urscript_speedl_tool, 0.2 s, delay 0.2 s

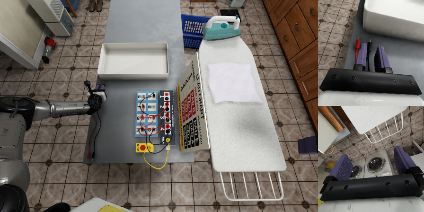R 417 373 19, 0 100 0, 96 0 -30, 94. L -368 803 431, -2 46 89, 100 0 2, 21. Head 17 69. Camera 850, 0 93 36, 100 0 0

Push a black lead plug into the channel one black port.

speedl(in_tool([0.000, 0.000, 0.000, 0.00, 0.00, 0.00]), a=5) # right
rq_move(0) # right
speedl(in_tool([-0.017, -0.001, 0.082, -0.02, 0.00, 0.06]), a=5) # left
rq_move(199) # left
set_head([0.00, 0.00])
